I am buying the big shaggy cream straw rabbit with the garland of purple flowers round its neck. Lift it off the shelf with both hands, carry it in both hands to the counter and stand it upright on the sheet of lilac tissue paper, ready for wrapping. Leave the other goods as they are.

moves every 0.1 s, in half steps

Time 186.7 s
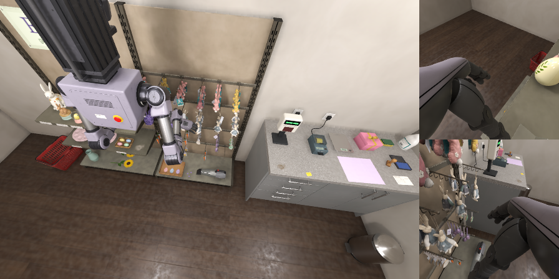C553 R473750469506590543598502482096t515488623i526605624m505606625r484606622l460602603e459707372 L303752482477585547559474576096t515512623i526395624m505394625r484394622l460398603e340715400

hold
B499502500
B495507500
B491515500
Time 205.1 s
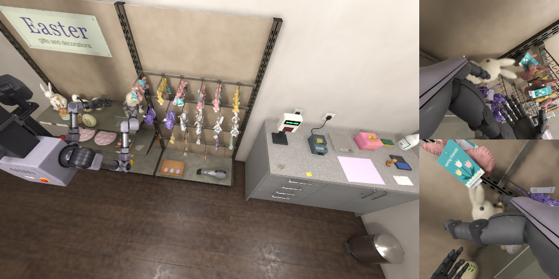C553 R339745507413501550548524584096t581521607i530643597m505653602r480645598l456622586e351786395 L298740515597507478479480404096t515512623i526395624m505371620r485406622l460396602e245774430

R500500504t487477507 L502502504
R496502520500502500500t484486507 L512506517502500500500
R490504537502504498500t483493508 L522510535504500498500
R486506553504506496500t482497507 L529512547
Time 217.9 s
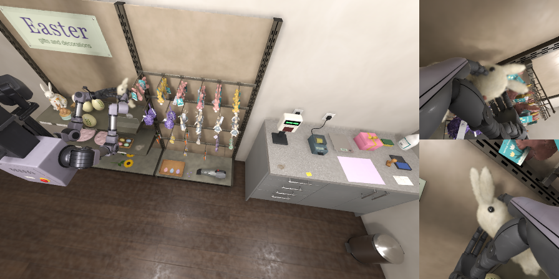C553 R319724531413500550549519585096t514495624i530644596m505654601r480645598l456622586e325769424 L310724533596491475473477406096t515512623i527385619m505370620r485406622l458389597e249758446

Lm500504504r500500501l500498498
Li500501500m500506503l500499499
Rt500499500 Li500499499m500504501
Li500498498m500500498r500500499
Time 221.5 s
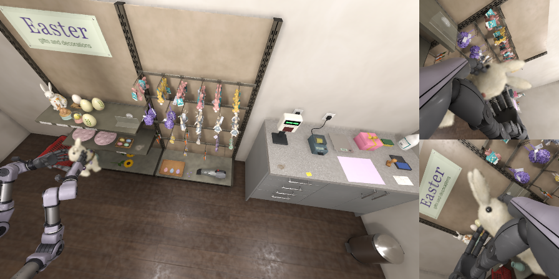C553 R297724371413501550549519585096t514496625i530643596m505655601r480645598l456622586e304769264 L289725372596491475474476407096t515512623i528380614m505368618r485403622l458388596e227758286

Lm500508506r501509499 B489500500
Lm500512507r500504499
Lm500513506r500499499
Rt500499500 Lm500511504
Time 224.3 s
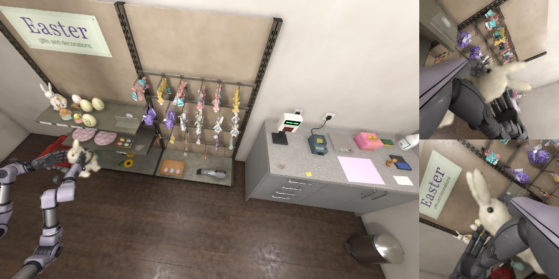C553 R297724369413501550549519585096t514497625i530643597m505654601r480645598l456622586e303769261 L288724370597491476474477406096t515512623i528380614m505375622r485407622l458387595e227758283

Lm500500498
Rt500499500 Lm500497496r500500499
Rt500501500 Lm500496496
L506498499
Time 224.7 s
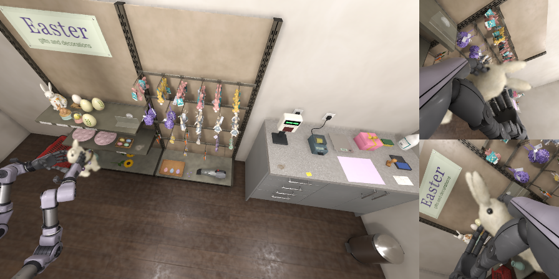C553 R296724369413501550549519585096t514496625i530643597m505654602r480645598l456622586e303769261 L288724370596491475474477406096t515512623i528380614m505369617r485407621l458386595e227758283

Lm500501502
Rt500499500 Lm500504505r500500501
Lm500507506
Lm500507506r500500502
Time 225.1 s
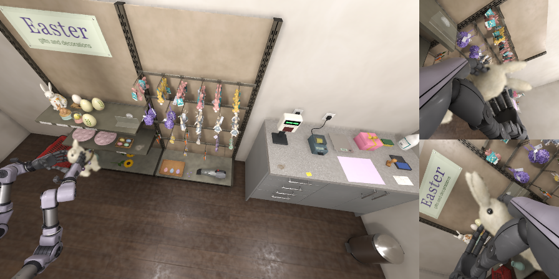C553 R297724369413501550549519585096t514496625i530643597m505654602r480645598l456622586e303769261 L289724370596491475474477406096t515512623i528380614m505370619r485406622l458386594e227758283

Rt500501500 Lm500510507r500500501
Lm500511506r500500499
Lm500510504
Rt500500499 Lm500503500r500500499
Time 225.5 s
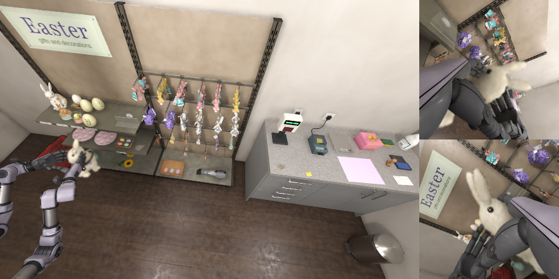C553 R297724369413501550549519585096t514497625i530643597m505654601r480645598l456622586e303769261 L288724370597491476474477406096t515512623i528380614m505375623r485406622l458386594e227758283

Rt500499500 Lm500497496 B500502499
Rt500498500 Lm500493493 B501509493
Rt500497500 Lm500495494 B503520485
Rt500499500 Lm500498498 B504532476
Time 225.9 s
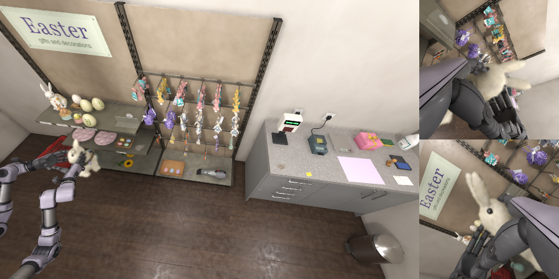C553 R296724369415501552551519584096t514495625i530643597m505654602r480645598l456622586e300769261 L289724370596491472471477407096t515513623i528380614m505368615r485407621l458386594e225758285

Rt500502500 Lm500501502 B506543468
Lm500507507r500500501 B508552461
B509559456
Rt500499500 Lm500507506 B509563453
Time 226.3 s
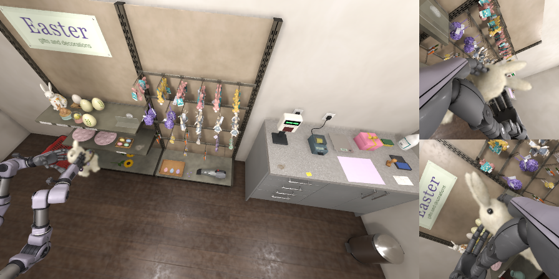C553 R294724370422501562561519577096t514497625i530643597m505654602r480645598l456622586e287769263 L286724373592491461460477411096t515512623i528380614m505370619r485406622l458386594e214757294

Rt500498500 Lm500509507 B510565451
Lm500510506r500500499 B510563452
Rt500500499 Lm500511505 B509559455
Rt500502500 Lm500504501 B509555458
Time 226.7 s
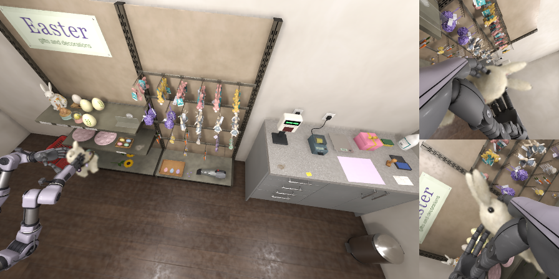C553 R292724371432501573572519567096t514496624i530643597m505654601r480645598l456622586e268769266 L284724375585491448448477418096t515512623i528380614m505375623r485407621l458386594e201758308

Rt500501500 Lm500498497 B507548464
Rt500497500 Lm500493494 B505538471
Lm500493493 B504528478
Rt500499500 Lm500497496 B503517487
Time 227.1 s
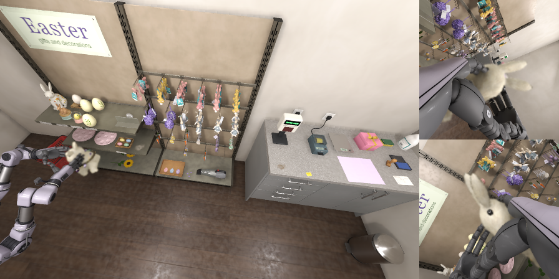C553 R290724373437500578576519561096t514495625i530643597m505653602r480645598l456622586e257769270 L283724377580491441441477423096t515513623i528380614m505367615r485407621l458386594e195758318

Rt500502500 Lm500502500
Rt500503500 Lm500507506r500500501 B500500499
Rt500502500 Lm500507507 B499500499
Rt500499500 Lm500507507r500499501 B500502499
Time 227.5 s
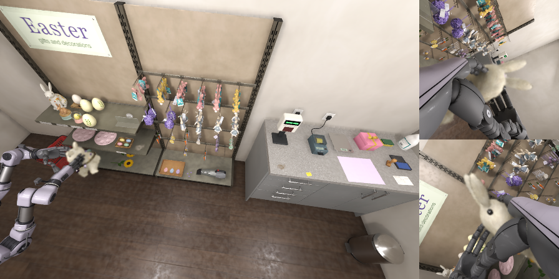C553 R291724372438501578577519561096t514497625i530643597m505654602r480645598l456622586e257769270 L284724376580491441440477423096t515512623i528380614m505369618r485406622l458386594e194757319

Rt500497500 Lm500508506 B500503499
Lm500511507 B500503498
Rt500501500 Lm500512506r500501499 B500504497
Rt500503500 Lm500510504 B501505496
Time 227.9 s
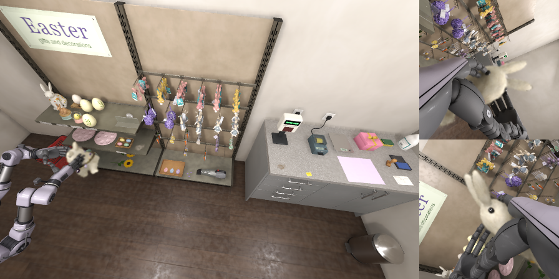C553 R290724372439501579578519560096t514496625i530643597m505654601r480645598l456622586e256769271 L283725377580491441440477423096t515512623i528380614m505375623r485407622l458386594e193758319

Lm500502499 B501505496
Rt500499500 Lm500496495 B501505496
Rt500497499 L505498494m500493493r500499500 B501506496
Lm500491493r500498500 B501506496
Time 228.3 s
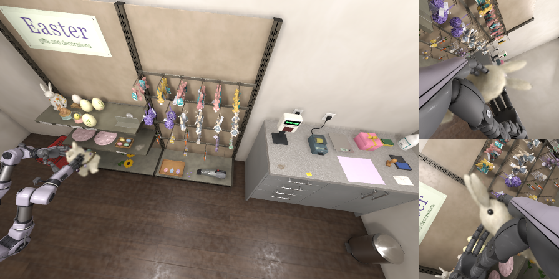C553 R290724373439500579578519560096t514496624i530643597m505653603r480645598l456622586e254769271 L283724377579491439439477424096t515513623i528380614m505369616r485407621l458386594e193758321

Rt500499500 Lm500494497r500499500 B500507495
Rt500498500 Lm500501503 B500508494
Lm500507507r500500501 B501508494
Rt500501500 Lm500507507 B501508494
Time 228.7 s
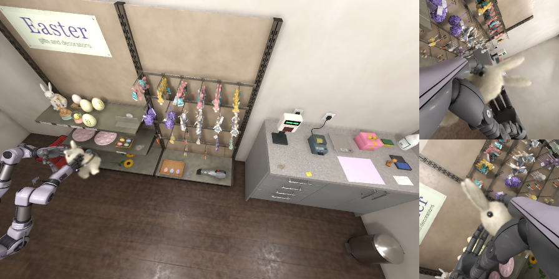C553 R289724373440500580579520559096t514495625i530643597m505652604r480645598l456622586e252769272 L283724377578491438438477425096t515513623i528380614m505366617r485406622l458386594e192757323

Rt500502500 Lm500509507 B501508494
Lm500513508 B501509493
Rt500499500 Lm500516507r500500499 B501509493
Lm500509503 B501510493
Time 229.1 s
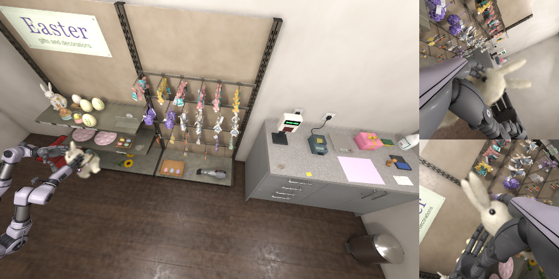C553 R289724373442501582580519556096t514496625i530643597m505654602r480645598l456622586e250769273 L283724378577491436436477426096t515513623i528380614m505378624r485406622l458386594e190758325

Lm500499497 B501510493
Rt500501500 Lm500493494 B502510492
Lm500492493 B502510492
Lm500489492 B501510492
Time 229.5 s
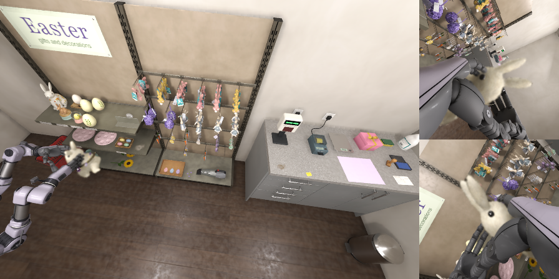C553 R289724374444500583581519555096t514497625i530643597m505653603r480645598l456622586e247769275 L283724378575491434434477428096t515513623i528380614m505370617r485407621l458386594e189758328

Rt500499500 Lm500491495 B501511492
Lm500498501r500500501 B501511492
Rt500499500 Lm500505505r500499501 B501511492
Rt500501500 Lm500507506r500498501 B501511492
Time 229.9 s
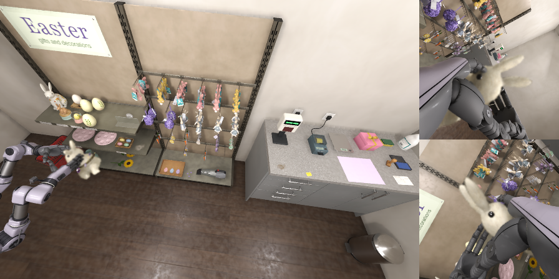C553 R288724374446500584582520553096t514496625i530643597m505653603r480645597l456622586e245769276 L282724378573491432432477430096t515513623i528380614m505365616r485408622l458386594e187757330

Lm500512508r500496500 B501511492
Lm500515508r499494500 B502511492
Rt500499500 Lm500518508r499494499 B502510492
Lm500516506r499495498 B501510492
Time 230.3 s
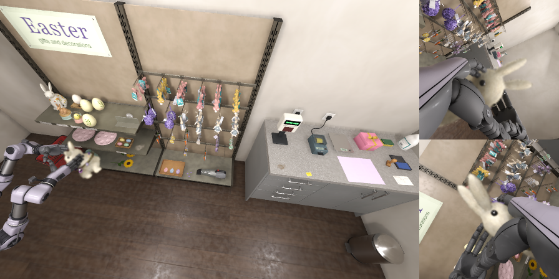C553 R288724374448501586584519551096t514497625i530643597m505654602r480645597l456622586e242769277 L282724379572491431431477431096t515512623i528380614m505378623r485403622l458386594e186758333

Lm500510503r500497497 B501511492
Rt500501500 Lm500500499r500502499 B501511492
Lm500489495r500504501 B501510492
Lm500483491 B501509493
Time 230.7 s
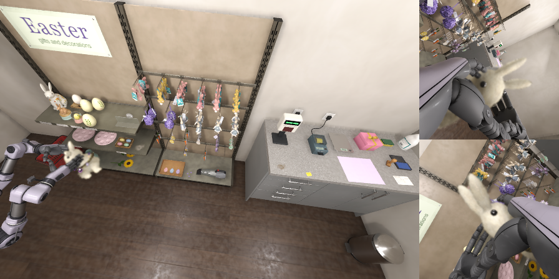C553 R288724375450500587585519549096t514497625i530643597m505654602r480645597l456622586e239769279 L282724380570491429429477433096t515512623i528380614m505375621r485405621l458386594e185758336

Rt500499500 Lm500483491r500503502 B501509493
Lm500492496r500502502 B501509493
Rt500499500 Lm500504503r500500502 B501509493
Rt500501500 Lm500508505r500496501 B501509494
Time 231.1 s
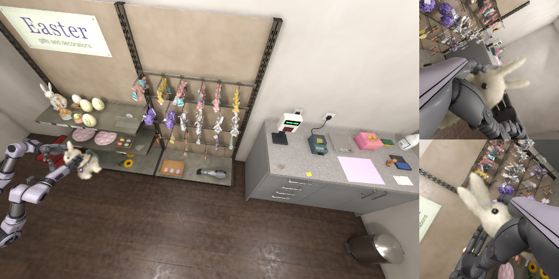C553 R288724375452500588586519547096t514496625i530643597m505654602r480645597l456622586e237769280 L282724380568491427428477435096t515512623i528380614m505366617r485410623l458386594e184757338

Lm500507504r499492499 B501508494
R498500502 Lr499490497 B501508494
Rt500499500 Lm500502501r499490496 B501507495
Lr499492496 B501507495
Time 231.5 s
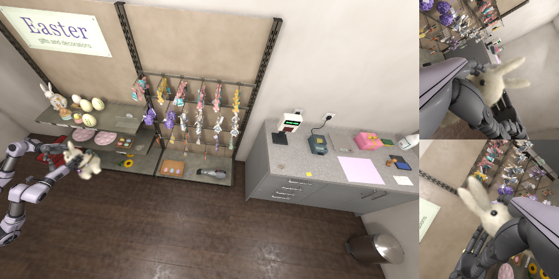C553 R287724375453500588587519546096t514497625i530643597m505654602r480645597l456622585e235769281 L282724380567491426427477436096t515512623i528380614m505371619r485402620l458386594e183757341

Lr500497498 B501506495
Rt500501500 Lm500503502r500502501 B501505496
Lm500504503r501508504 B500505497
Lm500506503r501507504 B500505497
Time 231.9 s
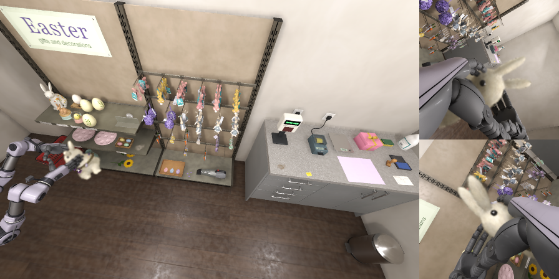C553 R287724375455500589587519545096t514497625i530643597m505653602r480645597l456622585e234769282 L282724381566491426426477437096t515512623i528380614m505372621r485405621l458386594e182757342

Rt500500499 Lr501508504 B500504497
Rt500499500 Lm500503501r501507503 B501503497
Rt500498500 Lm500500499r500504502 B501502498
Rt499497500 Lm500496498r500498499 B500502498
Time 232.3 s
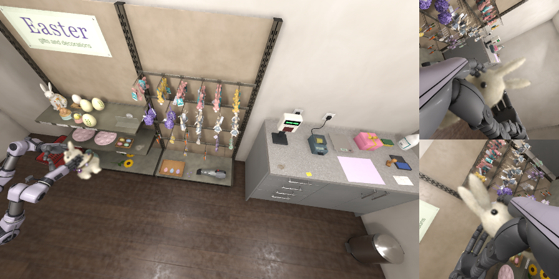C553 R287724376455500589588519544096t514496625i530643597m505653602r480645597l456622585e233769283 L282724381566491425425477437096t515512623i528380614m505375621r486413625l458386594e182757343

Rt500499500 Lm500493497r499492496
Rt500502500 Lm500492496
Rt500503500 Lm500494497r499493496 B501503498
Rt500502500 Lm500499500r499492496 B502510493
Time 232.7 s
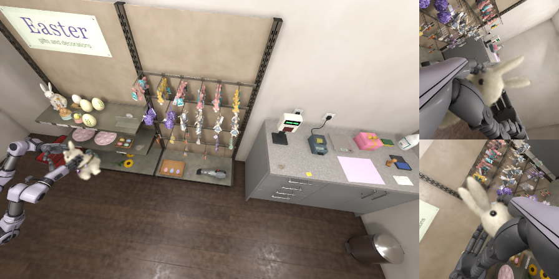C553 R287724375455500589588519544096t514497625i530643597m505653603r480645597l456622585e233769283 L282724380565491425425477438096t515513623i528380614m505367617r485407620l458386594e182757344

Rt500499500 Lm500504502r499492498 B502520485
Rt500497500 Lm500505503r500494501 B504531477
Lm500510505r500504504 B506541469
Rt500501500r500499501 Lm500513506r501507504 B507549463
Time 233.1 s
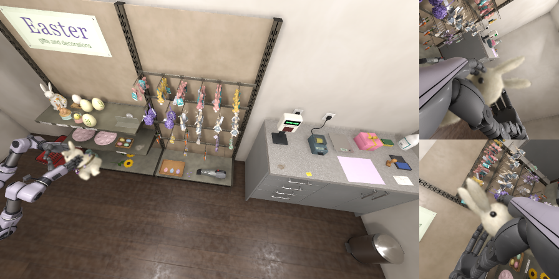C553 R287724376461501592590519538096t514496625i530643597m505653603r480645597l456622585e226769288 L281724382560491421421477443096t515512623i528380614m505369619r485403620l458386594e179757352

Rt500503500 Lm500514505r501508504 B508557458
Lm500511504r501507503 B509562454
Rt500499500 Lm500505502r500503502 B510563452
Rt500497499 Lm500498500r500498499 B511565450
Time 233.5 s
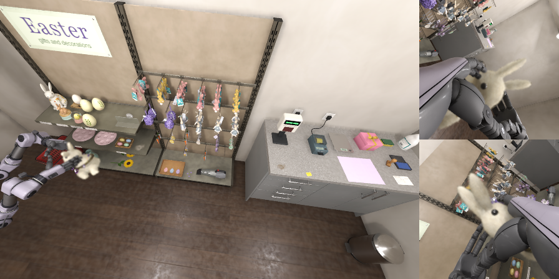C553 R285724379477501597595519523096t514497625i530643597m505654602r480645598l456622585e213769299 L281724386548491413414477455096t515512623i528380614m505379622r486413625l458386594e175758369

Lm500493498r499494497 B510564451
Rt500499500 Lm500490496r499492496 B510563453
Rt500499500 Lm500488494r499493496 B509557457
Lm500489494r499492496 B508551461
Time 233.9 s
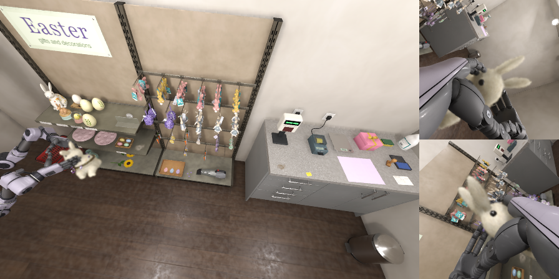C553 R284724382490500599598519510096t514495624i530643597m505653602r480645597l456622586e202769313 L281724389535491407408477468096t515513623i528380614m505366617r485406620l458386594e174757387

Rt500501500 Lm500498499 B506543467
Rt500501500 Lm500505503r500495501 B504534474
Lm500508504r500504504 B503524482
Rt500499500 Lr501507505 B502514490
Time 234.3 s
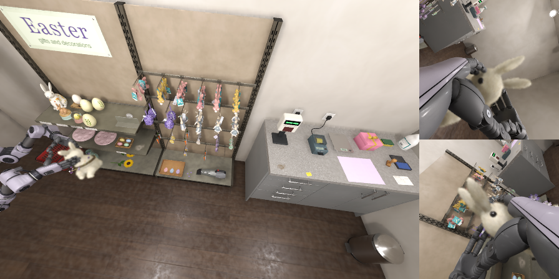C553 R284724383497500600598519503096t514496624i530643597m505654602r480645597l456622586e196769322 L281724391528491404406477475096t515512623i528380614m505368618r485403620l458386594e175757398

Lm500505502r501508504
Lm500505502r501507503 B500500499
Rt500501500 Lm500505502r500504502
Lm500502502r500499499 B500502499
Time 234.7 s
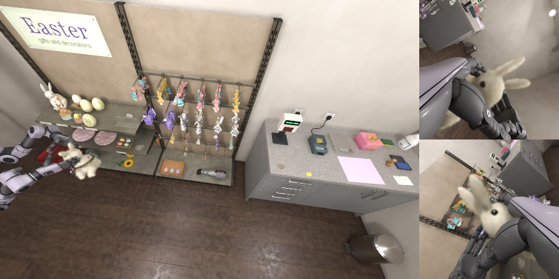C553 R284724383497501600598519502096t514496624i530643597m505654602r480645598l456622586e196769322 L281724390528491404406477475096t515512623i528380614m505374621r486413625l458386594e175757399

Lm500499501r499492496 B500503498
Lm500497500 B500504497
Rt500499500 Lm500497499r499493496 B500504497
Lm500498499r499491496 B501505497
